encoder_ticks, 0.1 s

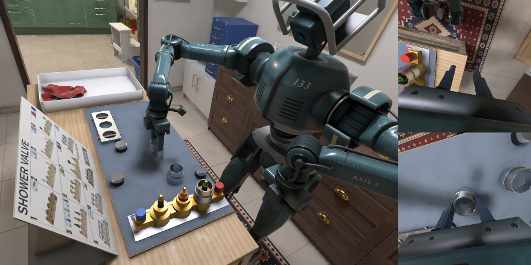R joints 88 49 -98 107 -94 81 -118, 438 -207 79, 0 1 -100, 6 100 1, 49. L joints 113 65 -114 134 95 -82 63, 325 241 147, -1 0 -100, 6 100 0, 42. Torso joints 423. Base. Camera 738 408 649, -50 -63 -59, -83 54 13
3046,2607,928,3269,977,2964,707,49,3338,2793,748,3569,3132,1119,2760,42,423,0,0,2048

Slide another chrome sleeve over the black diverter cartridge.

3093,2599,963,3272,1028,3023,712,41,3338,2793,748,3569,3132,1119,2760,42,423,0,0,2048
